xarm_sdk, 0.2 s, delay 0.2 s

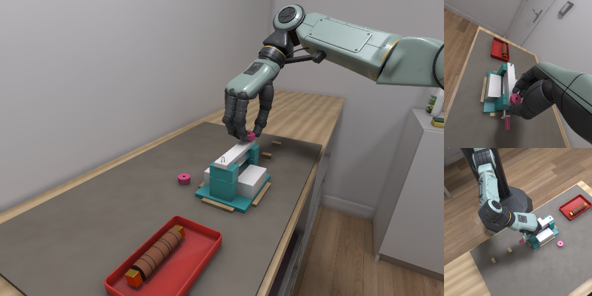R 716 -115 126, 0 0 -100, 48 88 0, 26, tips 19 33 149, 30 77 150, 8 77 150, -13 48 79. Camera 522 415 334, 41 -82 -41, -89 -46 2
arm.set_servo_cartesian([716.0, -115.4, 126.4, 180.0, -0.2, 151.2])
arm.set_gripper_position(189)
arm.move_thumb(19.4, 32.7, 148.7)
arm.move_index(30.3, 77.2, 149.9)
arm.move_middle(8.4, 77.4, 149.5)
arm.move_ring(-13.3, 48.4, 79.2)

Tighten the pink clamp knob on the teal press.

arm.set_servo_cartesian([716.4, -115.1, 125.8, 179.7, 0.0, 128.6])
arm.set_gripper_position(50)
arm.move_thumb(20.3, 47.2, 145.6)
arm.move_index(29.6, 71.8, 147.9)
arm.move_middle(8.2, 71.8, 147.6)
arm.move_ring(-13.3, 48.4, 75.2)
